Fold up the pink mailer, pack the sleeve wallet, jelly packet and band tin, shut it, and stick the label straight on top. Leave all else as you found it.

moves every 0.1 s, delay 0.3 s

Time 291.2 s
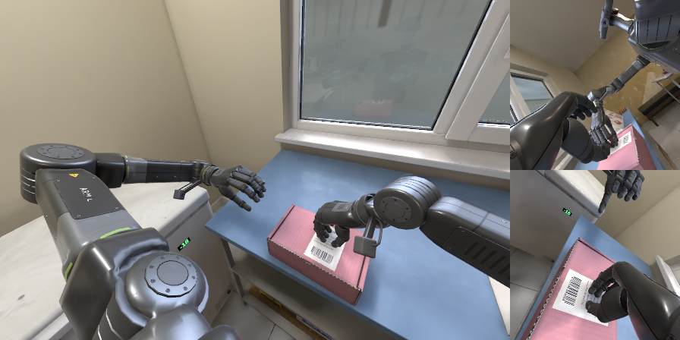C534 R535610317503600503431500572012t515532625i521559625m504560625r487560622l473562610e591562232 L487585331571556457458582538062t515492624i521415625m504415626r487414622l473411609e402540313 E554529

Rt502500500
R497503495i500501501
R494503491t502501501e502497498
R492503488e503497497
R492504487e503498496
R492504487t501500500e502499497
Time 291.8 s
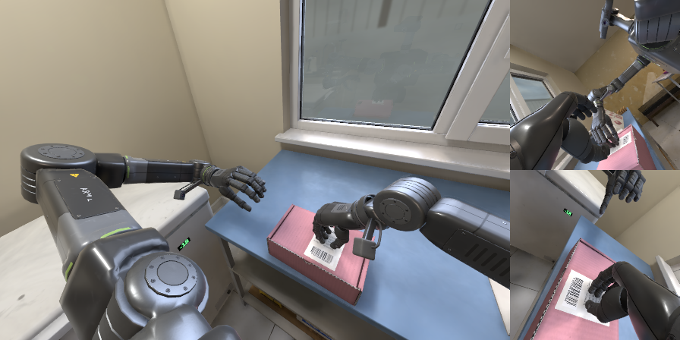C534 R534610315503600503431500572011t516533624i521559625m504560625r487560622l473562610e591562231 L488585331571556457458583538062t515492624i521415625m504415626r487414622l473411609e402541313 E554529

R491504486t501499500e502499497
R491504486e502499498
R492504487t501498500e502499498
R494498489i500502500e501496499
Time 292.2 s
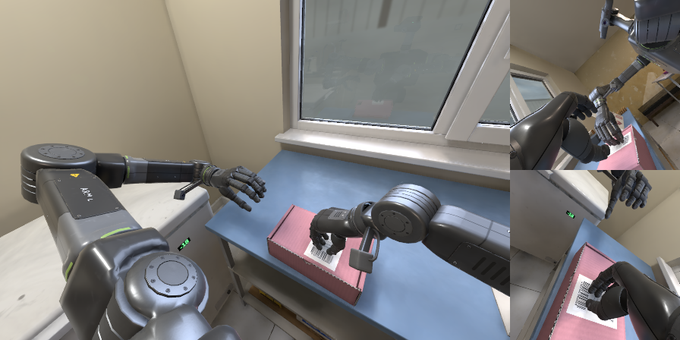C534 R531610311503600503431500572009t516535625i521559626m504560625r487560622l473562610e593560230 L488585331571556457458583538062t515492624i521415625m504415626r487414622l473411609e402541314 E554529

R496487492
R504478493t499494500i500507500m500505500r500505500l500505500
R514476490t499490500i500510500m500510500r500510500l500510500
R525479484t499485500i500514500m500515500r500513500l500513500
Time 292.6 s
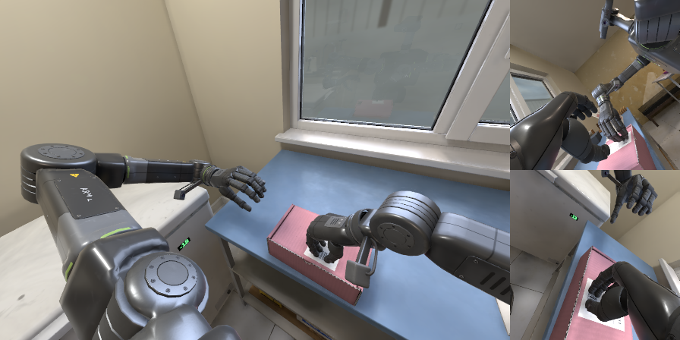C534 R528609307503600502431500572011t516534625i521560626m504560625r487560622l473562610e594559229 L488585330571556457458583538062t515492624i521415625m504415626r487414622l473411609e402541313 E554529

R534481479t499483500i500515500m500517500r500516500l500513500
R540482477t500484500i500515500m500516500r500513500l500514500e520495468
R542482475r500511500l500509500e519495466
R541482475l500505500e517496466
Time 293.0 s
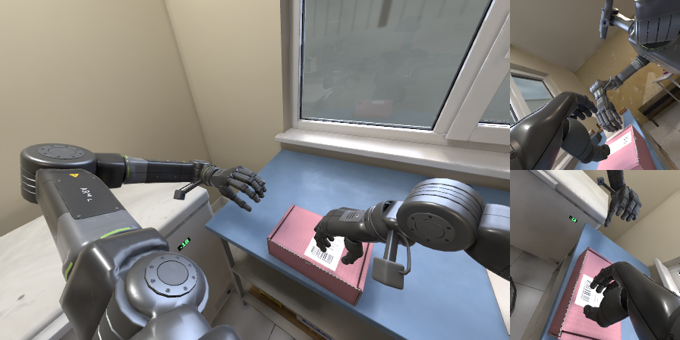C534 R535600302503600503431500572036t515521625i521573626m504573625r487572622l473574610e598555224 L488585330571556457458583538062t515492624i521415625m504415626r487414622l473411609e402541313 E554529

R540483475l500503499e514498467
R532486480e510498474
R516492490
hold
